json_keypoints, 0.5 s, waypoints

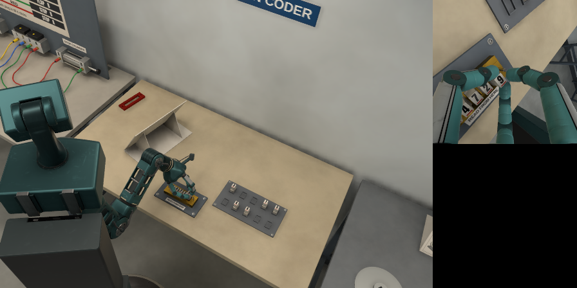R 300 -333 70, -40 -52 -76, -92 23 32, 14, tips 0 -19 152, 9 5 149, -15 8 152. Base. Camera -526 -262 1343, 64 -12 -76, -11 -99 7
{"arm": {"points": [347.5, -270.6, 161.1, 315.5, -336.9, 64.7, 284.0, -328.9, 75.8], "thumb": [0.0, -18.6, 151.7], "index": [9.5, 5.5, 149.4], "middle": [-14.6, 8.4, 152.0]}, "base": [0.0, 0.0, 0.000]}

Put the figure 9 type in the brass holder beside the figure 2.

{"arm": {"points": [347.4, -270.6, 155.6, 308.8, -335.2, 61.5, 290.2, -330.5, 68.1], "thumb": [0.0, -14.8, 150.1], "index": [9.4, 5.6, 149.5], "middle": [-10.6, 4.4, 149.8]}}
